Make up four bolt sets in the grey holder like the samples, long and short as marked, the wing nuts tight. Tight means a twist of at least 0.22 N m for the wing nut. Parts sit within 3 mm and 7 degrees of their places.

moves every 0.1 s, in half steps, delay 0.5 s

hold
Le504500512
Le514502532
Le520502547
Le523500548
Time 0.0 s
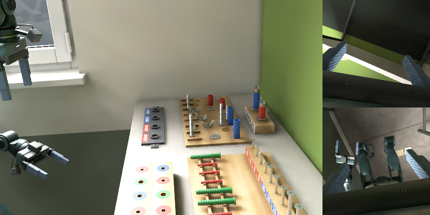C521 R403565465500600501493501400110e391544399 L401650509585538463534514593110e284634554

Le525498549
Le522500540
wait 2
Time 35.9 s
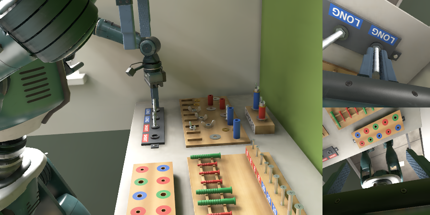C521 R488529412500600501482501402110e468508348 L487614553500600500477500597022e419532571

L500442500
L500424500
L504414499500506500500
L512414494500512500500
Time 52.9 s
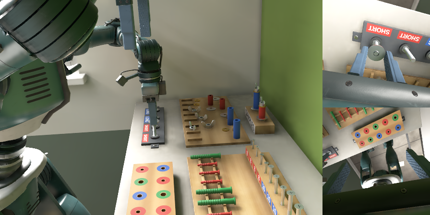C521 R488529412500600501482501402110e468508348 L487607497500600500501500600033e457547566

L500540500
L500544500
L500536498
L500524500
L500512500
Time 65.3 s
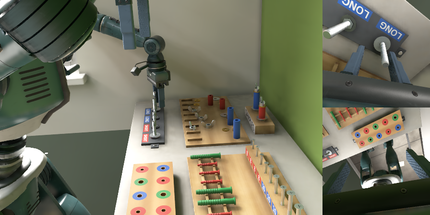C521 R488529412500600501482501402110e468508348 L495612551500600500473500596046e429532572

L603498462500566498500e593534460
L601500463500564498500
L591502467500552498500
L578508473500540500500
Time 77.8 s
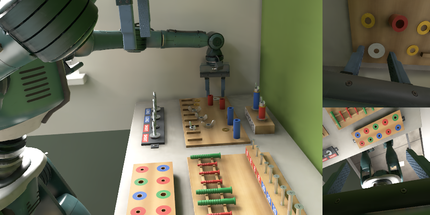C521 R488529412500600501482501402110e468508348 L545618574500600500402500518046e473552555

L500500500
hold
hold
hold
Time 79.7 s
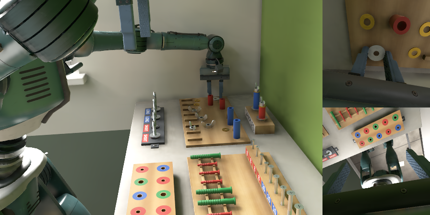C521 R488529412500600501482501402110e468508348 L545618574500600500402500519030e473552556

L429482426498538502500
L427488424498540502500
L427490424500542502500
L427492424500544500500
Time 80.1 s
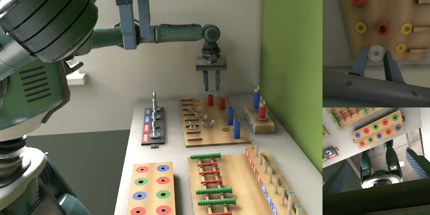C521 R488529412500600501482501402110e468508348 L539607568501600501405500533030e462547563

L427494424498544502500
L429492424498542502500
L429492422500542502500
L429494424500538500500
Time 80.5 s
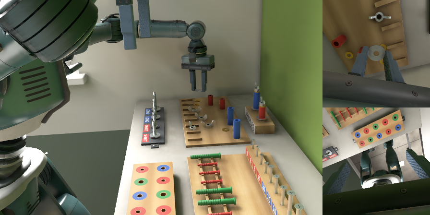C521 R488529412500600501482501402110e468508348 L524603552500600500419500558030e450542568

L430496427500534500500
L437500434498528502500
L449504445500522502500
L465512463500514502500
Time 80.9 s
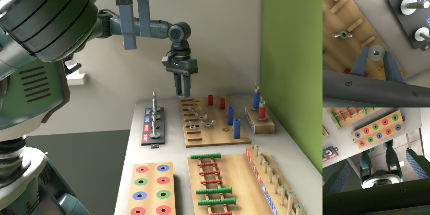C521 R488529412500600501482501402110e468508348 L509601536500600500441500581030e442538571

L480516479500508500500
L492512492
hold
hold
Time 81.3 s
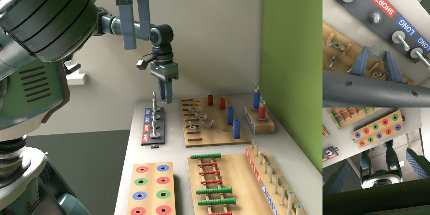C521 R488529412500600501482501402110e468508348 L495601521500600500461500592030e439537571

hold
hold
hold
L497500497
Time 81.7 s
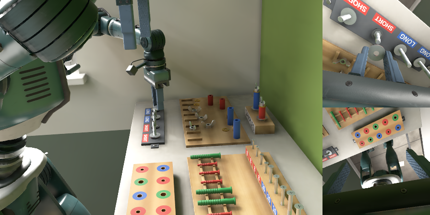C521 R488529412500600501482501402110e468508348 L491603517500600500466500594030e440537571

L493502496
L491504496
L490504498
L489502495
L489504495
L493506496
L494508499
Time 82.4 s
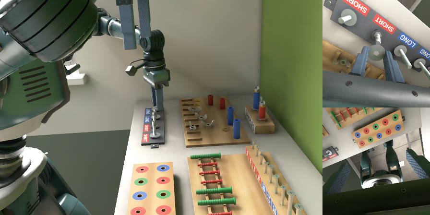C521 R488529412500600501482501402110e468508348 L490603517500600500466500594030e439537571

L496508499
L496510499
L498510500
L500510500
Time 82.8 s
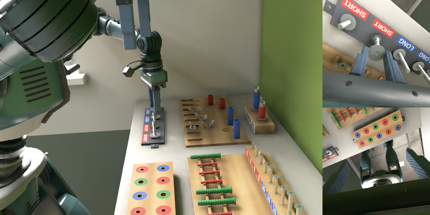C521 R488529412500600501482501402110e468508348 L488604516500600500466500594030e438536571

hold
L500502500
hold
hold
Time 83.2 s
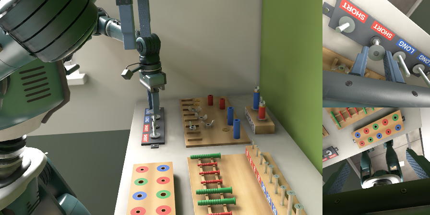C521 R488529412500600501482501402110e468508348 L487606516500600500466500594030e438536571

L500514500
L500530500
L500542500
L500544498
L500536500
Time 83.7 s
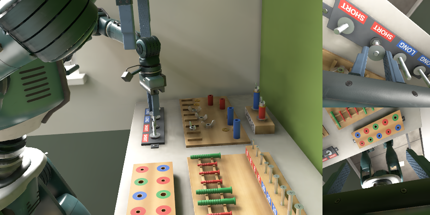C521 R488529412500600501482501402110e468508348 L487607516500600500466500594030e439536571

L500524500
L500512500
hold
hold
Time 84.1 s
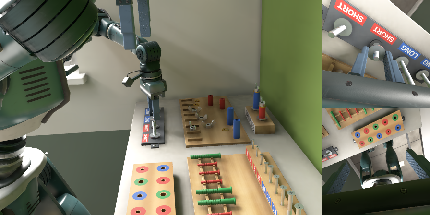C521 R488529412500600501482501402110e468508348 L487614516500600500466500594030e441538571

L500500500500500502512
hold
hold
hold
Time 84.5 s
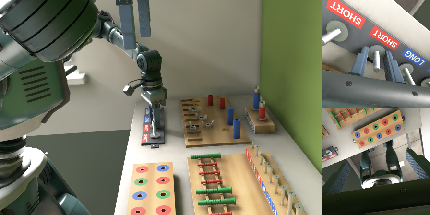C521 R488529412500600501482501402110e468508348 L487618516500600500466500594030e442539571

L502492500
L504478501
L516470500500502500500
L537468498
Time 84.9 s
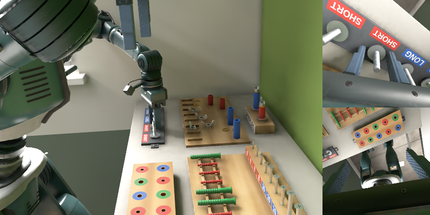C521 R488529412500600501482501402110e468508348 L487618516499600500466500594042e442539571

L562470496500506500500
L585470495500512500500
L600472494500516500500e568528481
L604474495500518500500
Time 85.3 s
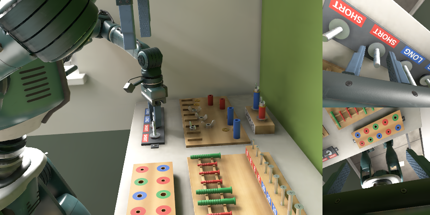C521 R488529412500600501482501402110e468508348 L489614516500600500467500594042e442539571

L606474493500520498500
L606476493500522498500
L606476495500522498500
L604478495500520500500
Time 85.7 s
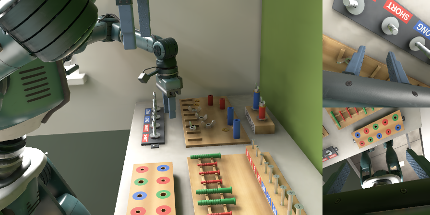C521 R488529412500600501482501402110e468508348 L505608515499600500474500596042e452544567

L600482494500516500500
L587488495500514498500
L566496497500510498500e544496461
L543506500502506498500
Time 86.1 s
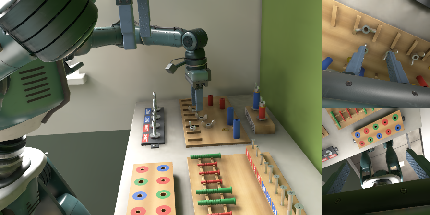C521 R488529412500600501482501402110e468508348 L528603514500600500489500599042e468549559

L522512501
L508508500
hold
L500500500
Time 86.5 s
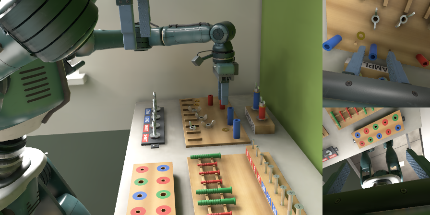C521 R488529412500600501482501402110e468508348 L546600512499600499500501600042e481550549

hold
L500508500500500500494
L498524500
L497540497
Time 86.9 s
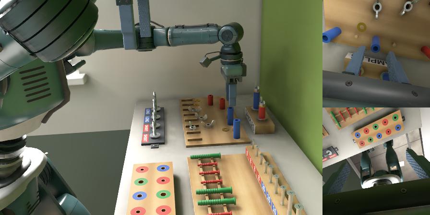C521 R488529412500600501482501402110e468508348 L549602512500600500501500600042e483550547

L498552498
L500554500
L500542500
L500526500
hold
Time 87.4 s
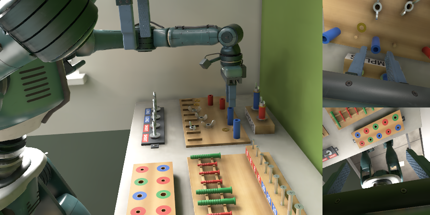C521 R488529412500600501482501402110e468508348 L549605512500600500501500600036e482551547

hold
hold
hold
L500500500498500500464
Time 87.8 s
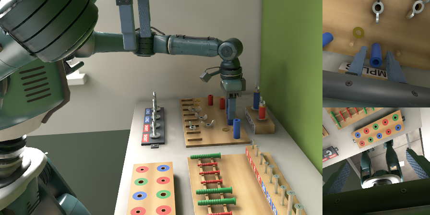C521 R488529412500600501482501402110e468508348 L549615512500600500501500600036e482555546

hold
L500500500500500500500
hold
hold
hold
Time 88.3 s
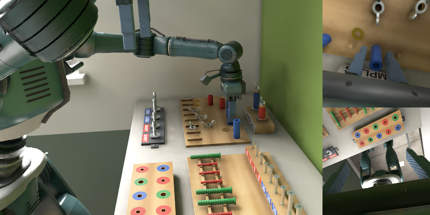C521 R488529412500600501482501402110e468508348 L549616512500600500501500600036e482555546

hold
hold
L500482500
L496466501
